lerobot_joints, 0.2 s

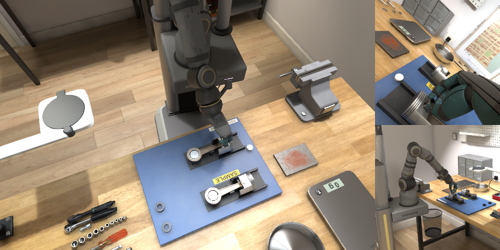R joints 69 13 62 135 57 5 -74, 446 3 90, 2 9 -100, 99 14 3, 5, tips 13 29 104, 20 48 106, 5 45 105. Torso joints 517. Base. Camera 764 -169 766, -50 10 -86, 23 97 -3
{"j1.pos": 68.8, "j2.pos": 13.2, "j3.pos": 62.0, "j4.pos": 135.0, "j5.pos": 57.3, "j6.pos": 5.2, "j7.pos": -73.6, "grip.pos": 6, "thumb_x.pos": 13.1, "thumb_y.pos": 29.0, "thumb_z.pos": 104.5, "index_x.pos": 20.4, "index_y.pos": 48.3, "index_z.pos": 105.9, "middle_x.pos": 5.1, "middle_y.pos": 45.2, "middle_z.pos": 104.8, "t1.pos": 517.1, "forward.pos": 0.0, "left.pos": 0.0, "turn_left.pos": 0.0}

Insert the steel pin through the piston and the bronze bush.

{"j1.pos": 69.7, "j2.pos": 16.0, "j3.pos": 63.2, "j4.pos": 135.2, "j5.pos": 57.2, "j6.pos": 3.1, "j7.pos": -75.1, "grip.pos": 0, "thumb_x.pos": 15.2, "thumb_y.pos": 41.2, "thumb_z.pos": 100.4, "index_x.pos": 17.9, "index_y.pos": 37.5, "index_z.pos": 101.9, "middle_x.pos": 4.7, "middle_y.pos": 41.2, "middle_z.pos": 102.6, "t1.pos": 517.1, "forward.pos": -0.1, "left.pos": -0.1, "turn_left.pos": 0.0}
